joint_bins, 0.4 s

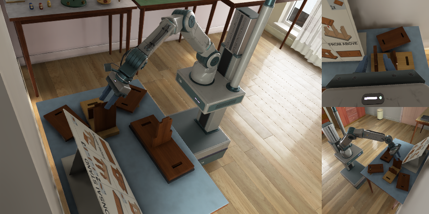R joints -5 40 27 67 -40 47 38, 765 212 194, 59 3 -81, 5 -100 0, 45. Torso joints 399. Base. Camera 1017 955 939, -42 -59 -69, -87 47 14

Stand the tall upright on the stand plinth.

128 131 127 126 128 127 128 104 128 128 128 128
